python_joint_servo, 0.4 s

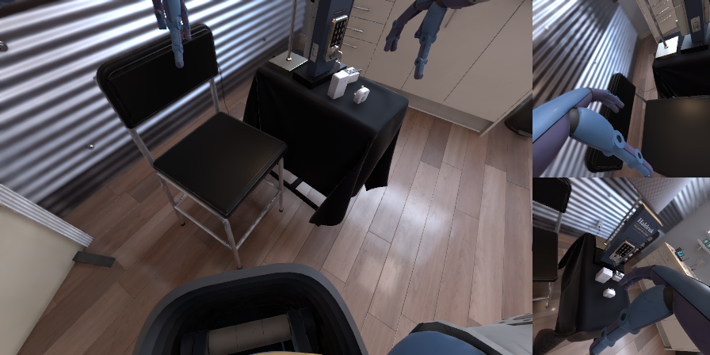R joints 7 114 11 127 86 -54 51, 592 -435 1007, 2 3 -100, 100 -3 2, 110, tips 15 -22 140, 24 104 142, 6 104 142, -9 31 71. L joints 103 37 -72 117 65 -96 72, 680 65 1020, 0 0 -100, -100 5 0, 110, tips 15 21 140, 24 -104 142, 6 -104 142, -9 -32 71. Torso joints 221. Camera 143 -17 1249, 57 -13 -81, -18 -98 3
right.servo_j([0.126, 1.989, 0.200, 2.217, 1.507, -0.948, 0.896])
right.gripper.move(0.110)
right.move_thumb(0.015, -0.022, 0.140)
right.move_index(0.024, 0.104, 0.142)
right.move_middle(0.006, 0.104, 0.142)
right.move_ring(-0.009, 0.031, 0.071)
left.servo_j([1.802, 0.653, -1.260, 2.045, 1.140, -1.682, 1.251])
left.gripper.move(0.110)
left.move_thumb(0.015, 0.021, 0.140)
left.move_index(0.024, -0.104, 0.142)
left.move_middle(0.006, -0.104, 0.142)
left.move_ring(-0.009, -0.032, 0.071)
torso.move(0.221)

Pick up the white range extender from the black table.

right.servo_j([0.192, 1.872, 0.108, 2.258, 1.269, -0.938, 1.177])
right.gripper.move(0.079)
right.move_thumb(0.015, -0.006, 0.142)
right.move_index(0.024, 0.086, 0.142)
right.move_middle(0.006, 0.086, 0.142)
left.servo_j([1.766, 0.627, -1.226, 2.009, 1.167, -1.527, 1.035])
left.gripper.move(0.078)
left.move_thumb(0.015, 0.004, 0.142)
left.move_index(0.024, -0.086, 0.142)
left.move_middle(0.006, -0.086, 0.142)
